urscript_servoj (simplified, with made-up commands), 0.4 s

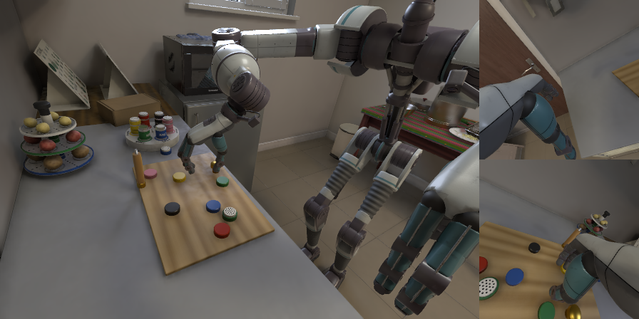R joints 106 47 -93 114 43 -89 100, 724 -188 912, 0 0 -100, 86 -51 0, 52, tips 21 22 153, 30 94 154, 6 95 154. L joints 82 60 -42 115 56 -86 42, 721 318 1078, 0 0 -100, -100 0 0, 119, tips 22 14 152, 30 -130 154, 6 -130 154. Torso joints 455. Base. Camera 1030 312 1311, -56 -63 -53, -78 61 10
right: servoj([1.8420, 0.8227, -1.6249, 1.9868, 0.7474, -1.5606, 1.7502])
right: rq_move(143)
right: set_thumb([0.021, 0.022, 0.153])
right: set_index([0.030, 0.094, 0.154])
right: set_middle([0.006, 0.095, 0.154])
left: servoj([1.4288, 1.0429, -0.7307, 2.0103, 0.9767, -1.5035, 0.7386])
left: rq_move(0)
left: set_thumb([0.022, 0.014, 0.152])
left: set_index([0.030, -0.130, 0.154])
left: set_middle([0.006, -0.130, 0.154])
set_torso([0.455])
set_base([0.000, 0.000, 0.0000])

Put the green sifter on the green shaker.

right: servoj([1.8281, 0.6732, -1.6428, 1.9514, 0.7184, -1.4978, 1.6797])
right: set_middle([0.006, 0.094, 0.154])
set_base([0.000, 0.000, 0.0001])
